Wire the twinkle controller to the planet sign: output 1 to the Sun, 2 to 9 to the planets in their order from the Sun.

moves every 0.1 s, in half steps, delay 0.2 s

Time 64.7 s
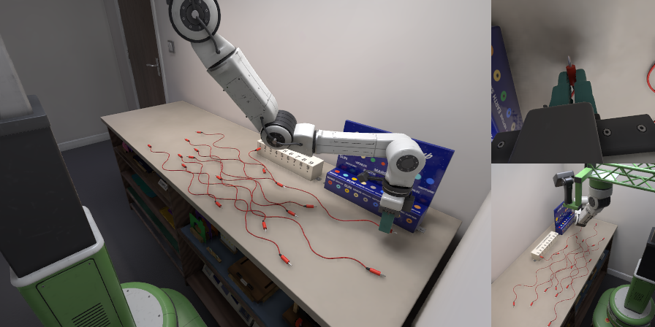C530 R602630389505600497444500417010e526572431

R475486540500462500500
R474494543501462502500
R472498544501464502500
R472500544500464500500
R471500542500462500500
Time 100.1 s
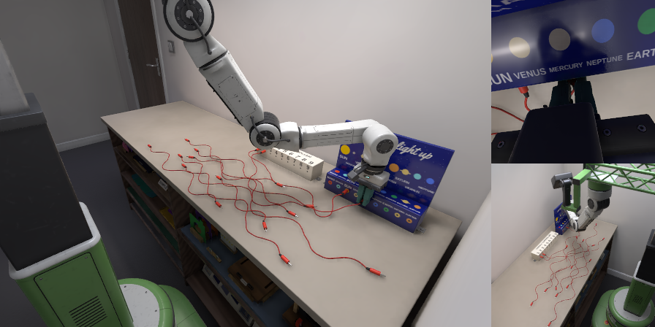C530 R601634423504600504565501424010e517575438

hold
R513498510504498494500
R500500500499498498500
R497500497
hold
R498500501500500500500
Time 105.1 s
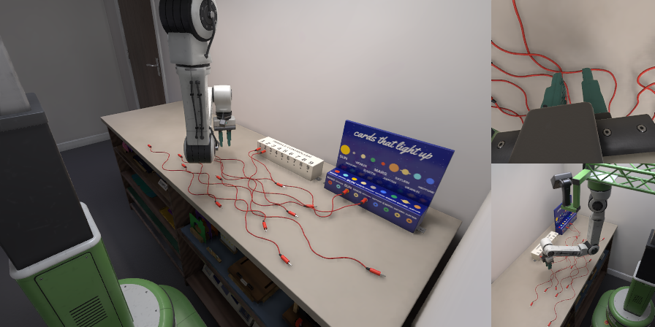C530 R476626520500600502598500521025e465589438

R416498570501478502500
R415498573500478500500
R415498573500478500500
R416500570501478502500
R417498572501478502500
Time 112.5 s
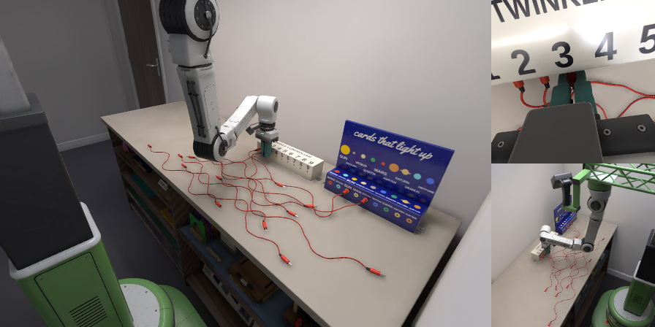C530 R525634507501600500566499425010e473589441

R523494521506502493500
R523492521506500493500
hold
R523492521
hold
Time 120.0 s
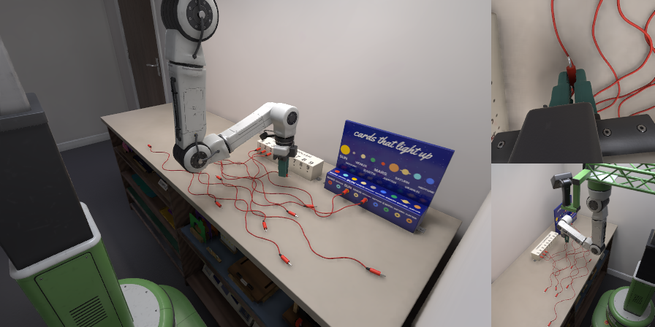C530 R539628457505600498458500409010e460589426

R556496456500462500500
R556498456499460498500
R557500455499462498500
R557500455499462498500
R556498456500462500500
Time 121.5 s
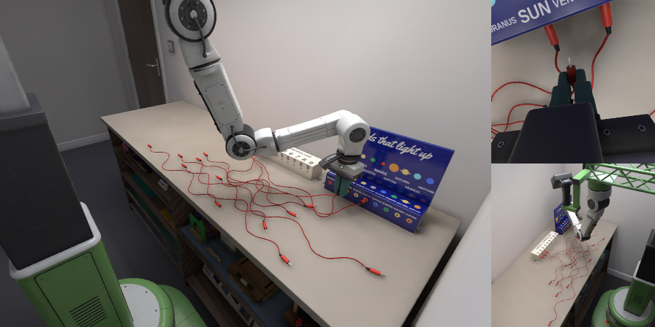C530 R585629425504600504560500420010e500583438

R528522506500494500500
R513512506
hold
hold
hold
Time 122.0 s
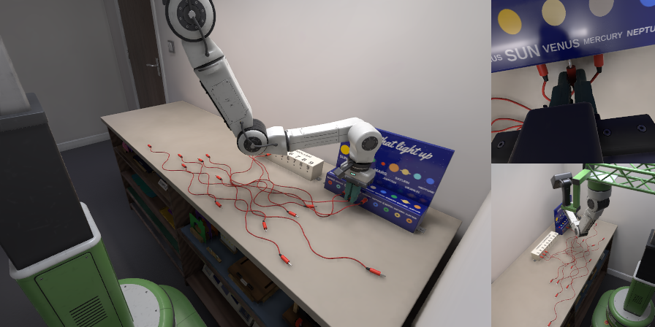C530 R591633426504600504566500425010e506581439

R503500503
R509500507
R513500512501500497500
R517498515
R521498520503500497500
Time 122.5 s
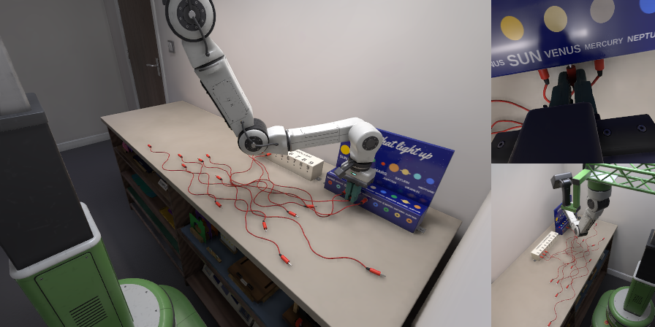C530 R593634427504600504566500424010e507580439

R526496522504500494500
R526494522506500493500
R526492522506500493500
R526492522
hold
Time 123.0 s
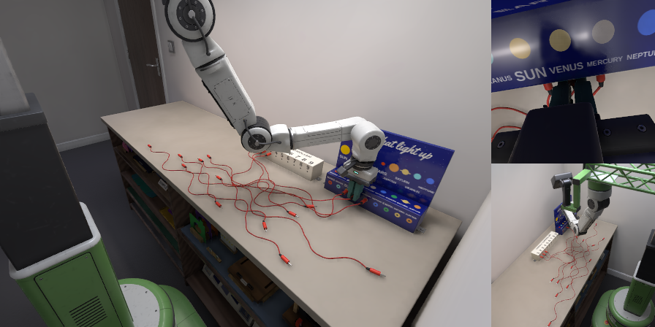C530 R595634429504600505565501424010e510579440

hold
R512496508501498493500
R499500498499498496500
R497500497499500498500
R497500499500500500500
R497500499
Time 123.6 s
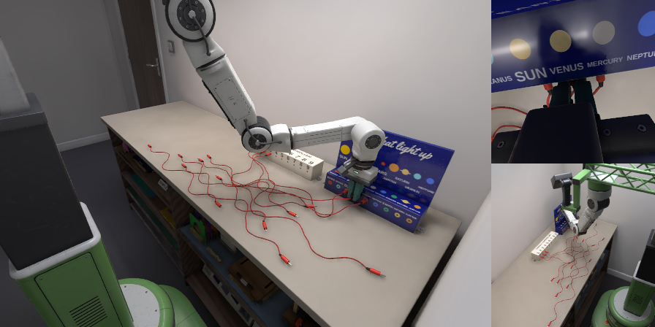C530 R595634429505600504565500424010e509579440

hold
hold
R497500499498500501515
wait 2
R497500497501500502500
hold
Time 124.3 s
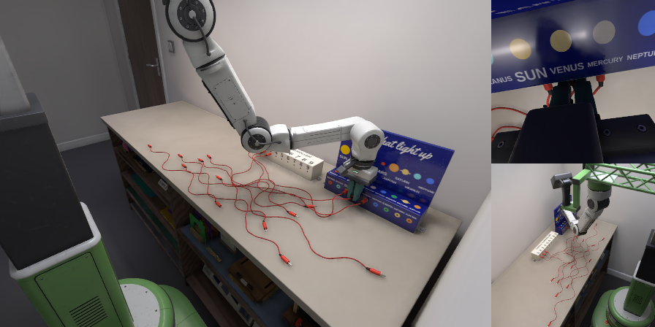C530 R595634429505600503565499424010e509579440

hold
hold
hold
R488486492
R471470486500498500500
R442462491500490500500
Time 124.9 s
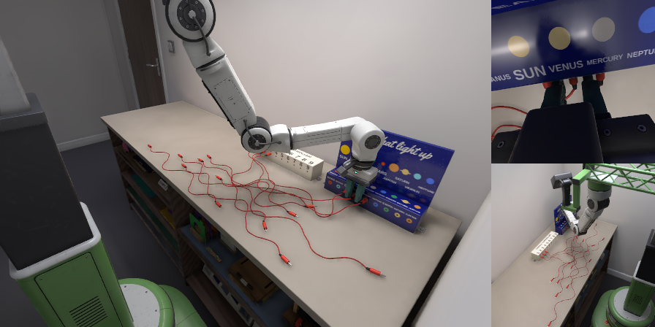C530 R594633428504600503565500424025e509579440

R419464507500480500500
R403478528498474501500
R399492549499470503500
R398500558499468503500
R399500560501468502500
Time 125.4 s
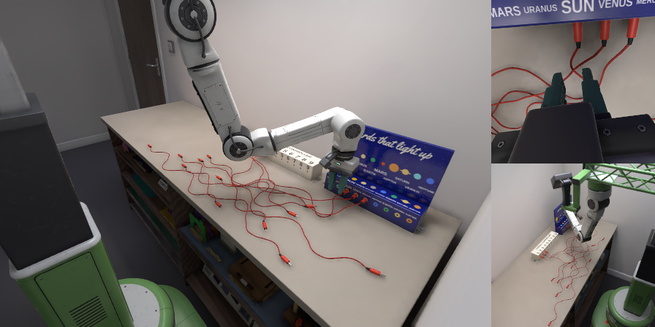C530 R574626433504600503578499437025e490587437

R400500562501470502500
R401500559499470503500
R401500559498468501500
R399502560500468500500
R399502560501468502500
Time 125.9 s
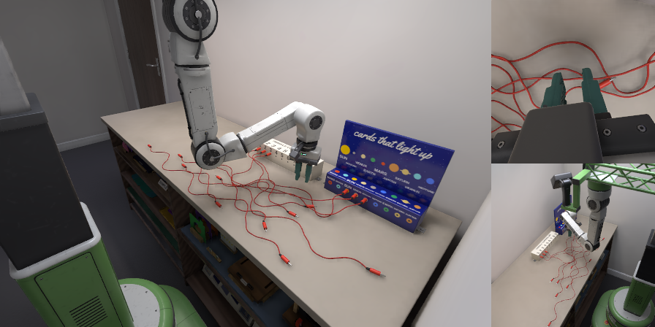C530 R548626449502600503592499461025e467590430

R401500559499468503500
R404500560499468503500
R404500560500470500500
R401500559500470500500
R401500559500470500500e466490475
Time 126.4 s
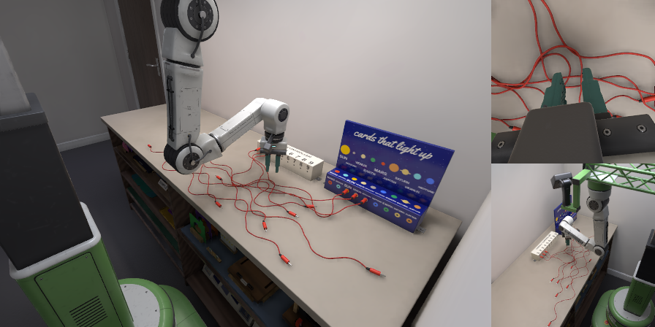C530 R522626465501600503599499489025e452588420

R401500559499468503500
R403500558499468503500
R403500558500468500500
R401500559500470500500
R401500559500470500500
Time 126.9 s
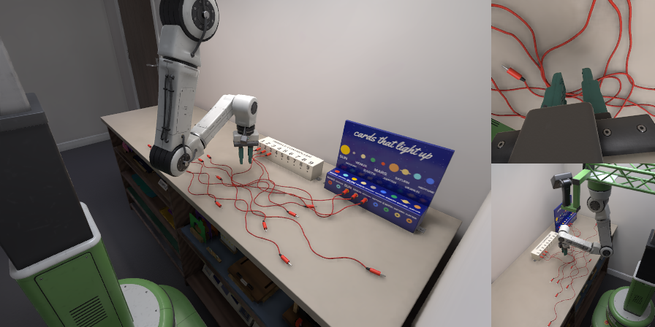C530 R499626479500600502599500515025e447586415

R403500558500468500500
R403500558498468501500
R402500561498470501500
R402500561500470500500
R405504558501468502500
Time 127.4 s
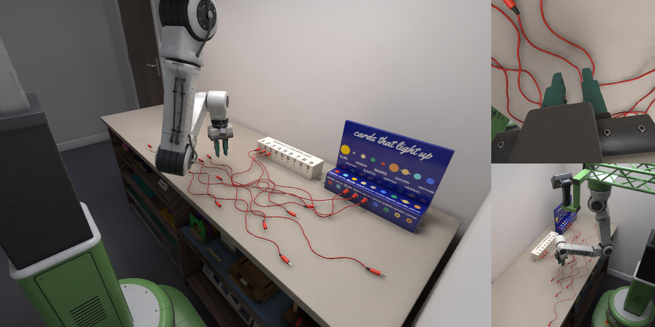C530 R470626497500600500590500544025e451587417

R415518551501470502500
R428532542500474500500
R456540524500480500500
R482540509501486502500
R497524503
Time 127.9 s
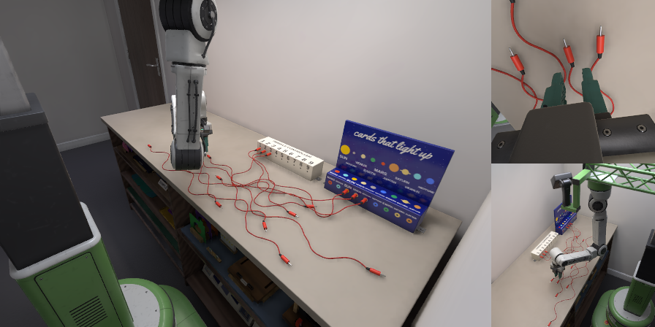C530 R451631508501600500577499564025e456589425

hold
R500500500500500500500
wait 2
R503516501500496500500
R504532500500492500500
R503534501
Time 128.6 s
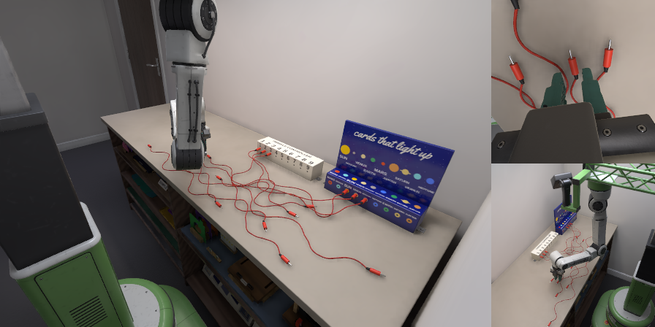C530 R450636509500600500573500568025e457589426

R500528500500496500500
R500516500
R500506500500500500500
hold
R500500500500500500475
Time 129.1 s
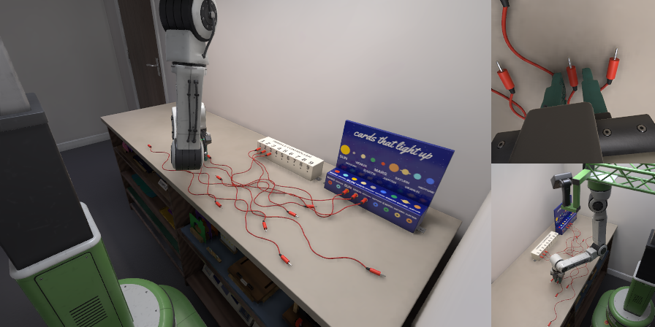C530 R451642509500600500571500570025e456589425

hold
hold
hold
hold
hold
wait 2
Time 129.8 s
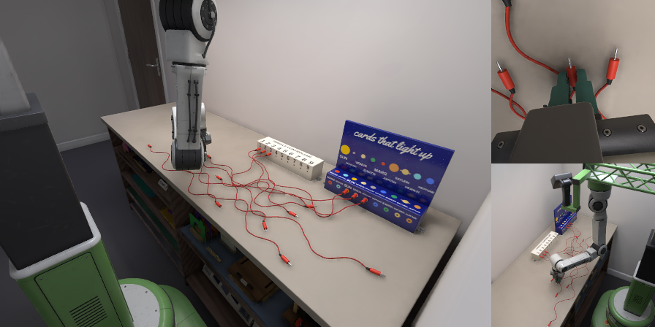C530 R451642509500600500571500570010e456589425

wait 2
R502480499500502500500
R502460499500506500500
R508444499500518500500
R518440497500530500500
R535446495500536500500
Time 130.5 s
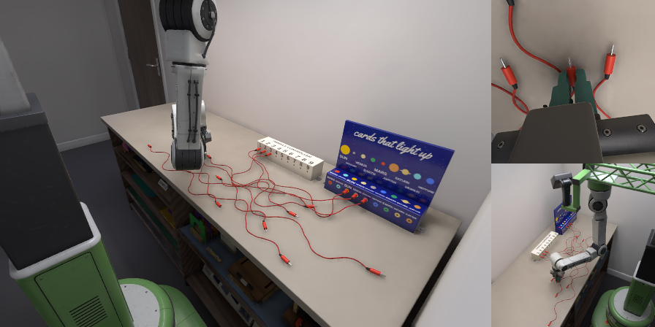C530 R451638509500600500572500569010e457589425

R546460492500538500500
R558476488500538500500
R564488487500538500500
R566496487500538500500
R566500487499538498500
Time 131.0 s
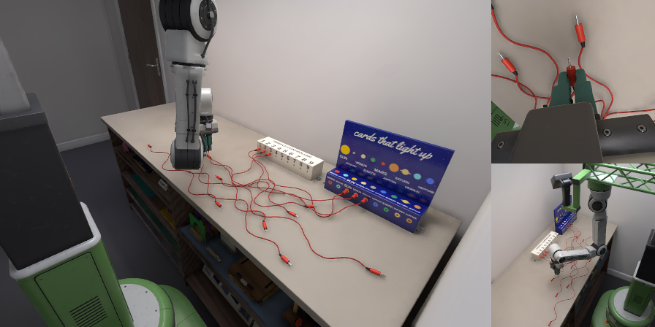C530 R462626507500600501591500540010e456589425

R566500488499538498500
R566498488500538500500
R566498488500538500500
R566498487500538500500
R566500488499538498500
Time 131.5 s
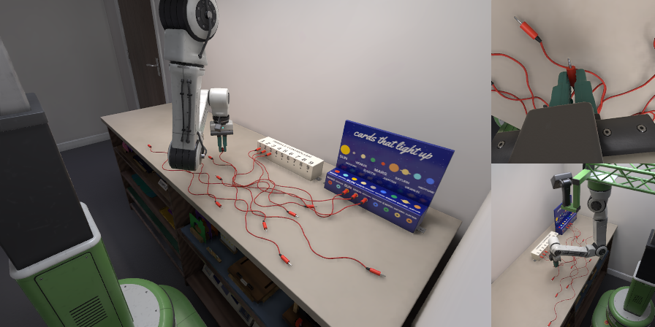C530 R480626503500600500600500506010e455589426

R566500488499538498500
R566498487500538500500
R566498487500538500500
R566498488500538500500
R565500489500538500500
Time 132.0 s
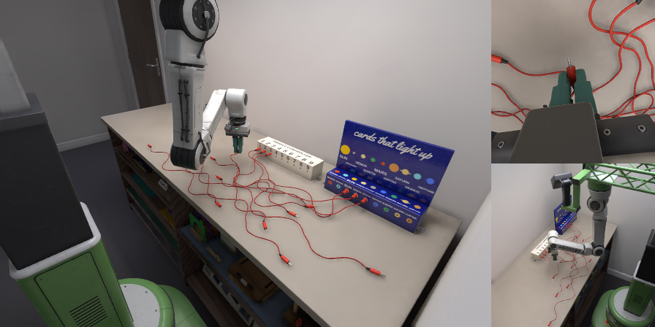C530 R497625500500600500596500472010e458589429

R565500489502538499500
R566502488502538499500
R566508493500536500500
R564516498500536500500
R561524506499532498500
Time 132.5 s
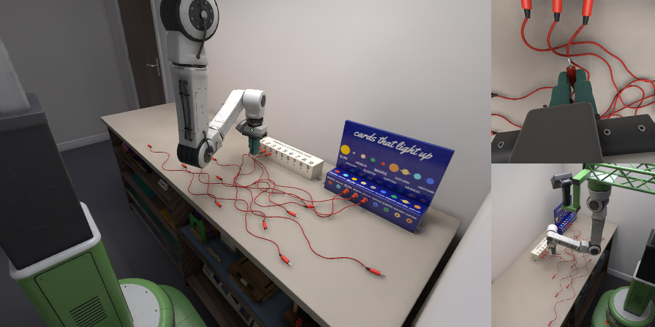C530 R514626497500600501581501441010e464590434

R553530509499526498500
R541528510500516500500
R527520508
R513510506
hold
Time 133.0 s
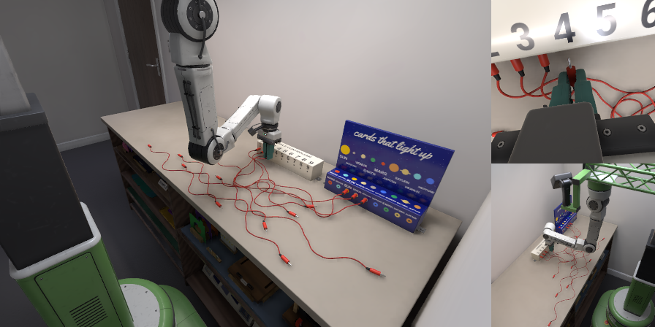C530 R527632498500600500565500424010e470589438

R500500500
hold
hold
R504500505
R508500510
R512500513501500497500
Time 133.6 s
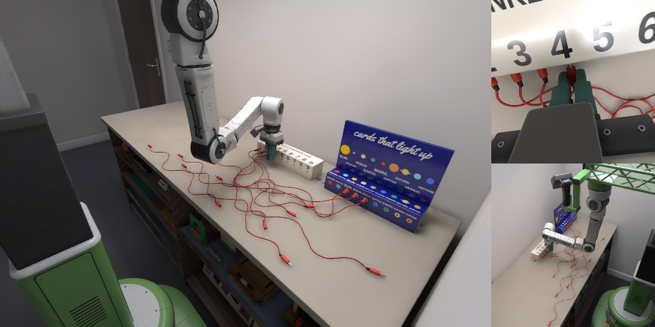C530 R529634499500600500565500424010e472589439

R513498512503500497500
R519496516505500496500
R523494521505500496500
R523494521504500494500
R523492519506500493500
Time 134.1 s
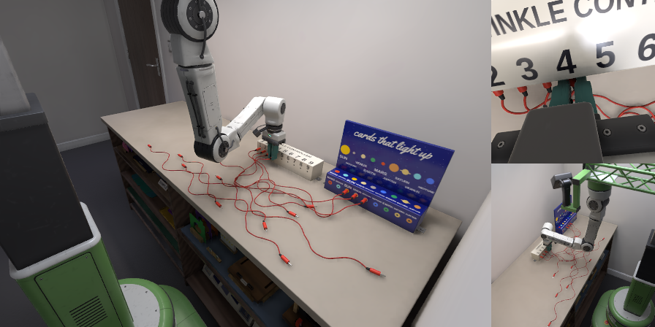C530 R532634502501600501565500424010e474589440

hold
R523492519
R523492519509500490500
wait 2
R510496509505500496500
R500500500502500499500
R497500499500500500500
